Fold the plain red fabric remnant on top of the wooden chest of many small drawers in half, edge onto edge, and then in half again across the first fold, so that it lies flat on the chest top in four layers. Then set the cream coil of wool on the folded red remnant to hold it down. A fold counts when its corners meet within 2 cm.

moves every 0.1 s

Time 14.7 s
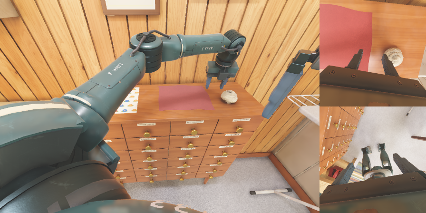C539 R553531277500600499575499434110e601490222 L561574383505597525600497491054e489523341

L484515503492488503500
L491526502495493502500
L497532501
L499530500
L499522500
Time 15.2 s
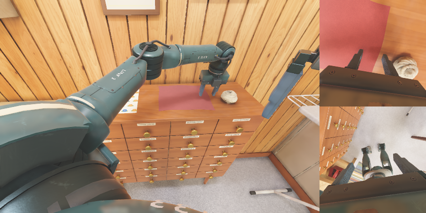C539 R553531277500600499575499434110e601490222 L557586384500599517600500503054e490529341

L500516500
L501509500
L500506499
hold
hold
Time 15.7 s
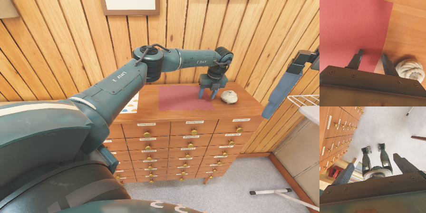C539 R553532277500600499575499434110e601490222 L557589384499598518600500503054e490531342

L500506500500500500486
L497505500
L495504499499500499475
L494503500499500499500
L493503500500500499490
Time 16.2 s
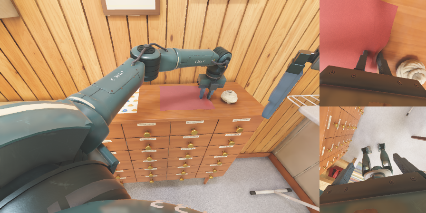C539 R553531277500600499575499434110e601490222 L555589384499598517600500503027e488530343

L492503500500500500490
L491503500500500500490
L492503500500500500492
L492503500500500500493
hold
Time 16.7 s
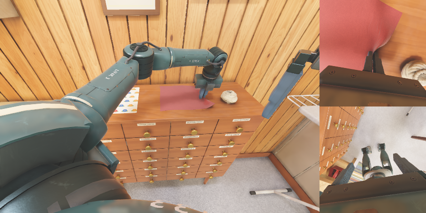C539 R553531277500600499575499434110e601490222 L551589384500598518600500503004e482530344

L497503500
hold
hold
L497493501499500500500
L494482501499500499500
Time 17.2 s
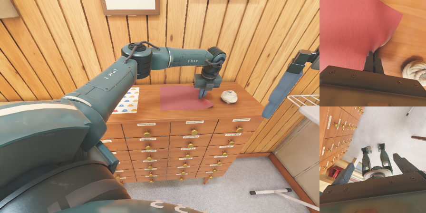C539 R553531277500600499575499434110e601490222 L550589383500599517600500503003e481529345

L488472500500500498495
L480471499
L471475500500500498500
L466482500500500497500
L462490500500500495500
